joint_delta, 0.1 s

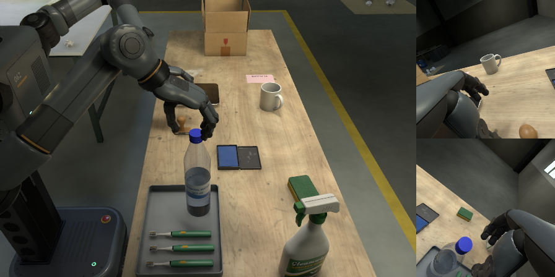R joints 56 73 -23 108 71 -92 40, 605 -299 1147, 0 1 -100, 100 0 0, 45, tips 17 16 124, 26 77 125, 6 78 124, -15 78 121. L joints 93 74 -89 122 -131 72 -66, 553 143 951, 28 -15 -95, -85 -49 -18, 75, tips 16 0 124, 28 -92 125, 6 -92 125, -16 -89 122. Torso joints 596. Camera 637 -859 1581, 1 77 -64, 100 -2 0

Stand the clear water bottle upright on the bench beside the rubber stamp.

R519475481490486498512490t499500500i500499500m500499500r500500500 L499594501518523451437503t500501500i500499500m500499500r500495499
